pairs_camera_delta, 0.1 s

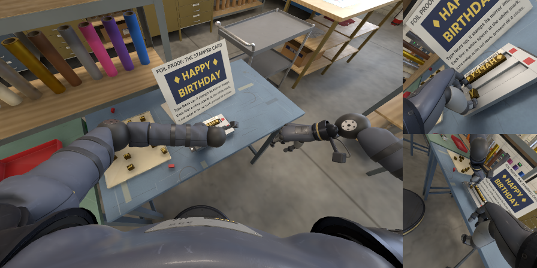R 311 53 606, -5 51 86, -93 -34 15, 21, tips 15 22 125, 15 72 126, 7 43 74, -10 40 66, -21 39 59. L 1 18 726, -3 49 87, 50 76 -41, 15, tips 15 -26 124, 15 -68 125, 7 -45 64, -10 -42 56, -22 -41 52. Base. Camera 676, 0 -52 -85

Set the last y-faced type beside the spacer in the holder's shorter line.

R: position x=+0 y=+0 z=+0 grip=+1 thumb thumb_x=+0 thumb_y=+0 thumb_z=+0 index index_x=+0 index_y=+0 index_z=+0 middle middle_x=+0 middle_y=+0 middle_z=+0 ring ring_x=+0 ring_y=+0 ring_z=+0 little little_x=+0 little_y=+0 little_z=+0 | L: position x=+0 y=+1 z=+1 rotation rx=+0.0 ry=+0.0 rz=+0.1 grip=+8 thumb thumb_x=+0 thumb_y=+7 thumb_z=+1 index index_x=+0 index_y=-3 index_z=+0 middle middle_x=+0 middle_y=+2 middle_z=+7 ring ring_x=+0 ring_y=+1 ring_z=+6 little little_x=+0 little_y=+1 little_z=+4
